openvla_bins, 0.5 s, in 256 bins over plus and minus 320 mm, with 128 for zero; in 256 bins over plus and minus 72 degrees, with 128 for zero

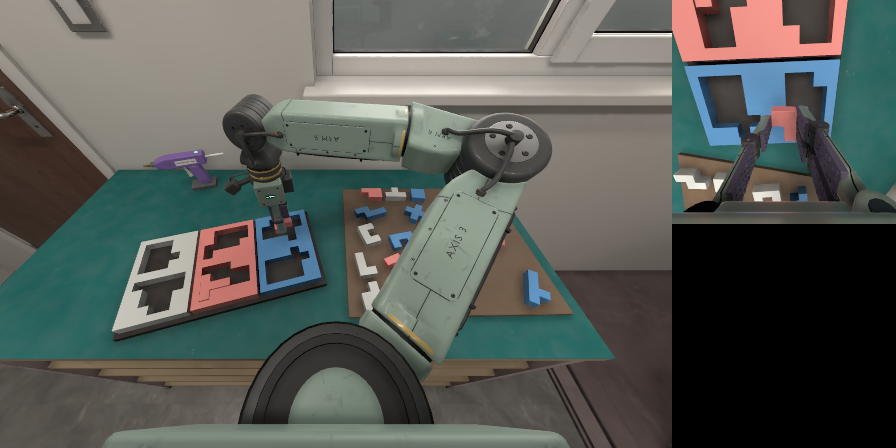R -138 -8 556, 0 64 77, -23 -75 62, 31. Base. Head 0 50. Camera 517, 0 -64 -77

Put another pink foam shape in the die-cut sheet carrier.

89 134 130 128 126 125 65 128 128 128 128 128
